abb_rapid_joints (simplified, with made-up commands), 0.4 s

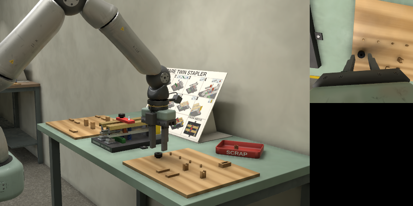R joints 31 36 21 102 -18 45 -13, 546 -133 51, 0 0 -100, 22 -98 0, 39. Torso joints 486. Base. Camera -118 -1070 373, 56 81 -16, 82 -57 0
MoveAbsJ [30.7,36.2,21.2,101.8,-17.9,45.1,-13.2], v10, fine, tool0;
g_MoveTo 39.0;
Set_torso [485.7];
Set_base [0.0,0.0,0.0];

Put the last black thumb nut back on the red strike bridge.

MoveAbsJ [29.7,38.7,20.0,102.5,-18.9,41.9,-12.2], v80, fine, tool0;
